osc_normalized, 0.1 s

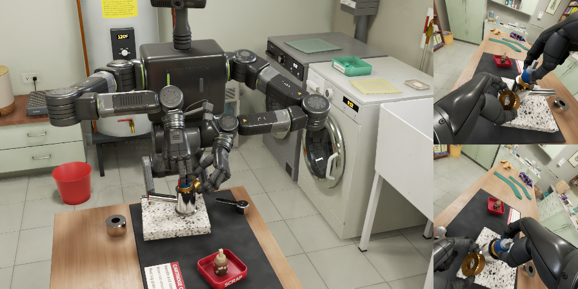R 478 -95 157, 2 6 -100, 99 -14 1, 26, tips 15 25 124, 24 66 125, 6 67 124, -10 43 56, -22 42 51. L 431 -46 91, 20 -76 -62, -97 -25 1, 42, tips 19 -16 125, 23 -74 125, 6 -73 125, -10 -43 56, -22 -42 51. Base. Camera 1572 -306 850, -85 24 -47, 27 96 0

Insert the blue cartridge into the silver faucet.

[-0.005, 0.001, -0.027, 0.000, 0.000, 0.000, 0.77, 0.000, 0.000, 0.000, 0.000, 0.000, 0.000, 0.000, 0.000, 0.000, 0.000, 0.000, 0.000, 0.000, 0.000, 0.000, -0.003, 0.002, 0.002, 0.000, 0.000, 0.000, 0.44, 0.000, 0.000, 0.000, 0.000, 0.000, 0.000, 0.000, 0.000, 0.000, 0.000, 0.000, 0.000, 0.000, 0.000, 0.000, 0.000, 0.000, 0.000]
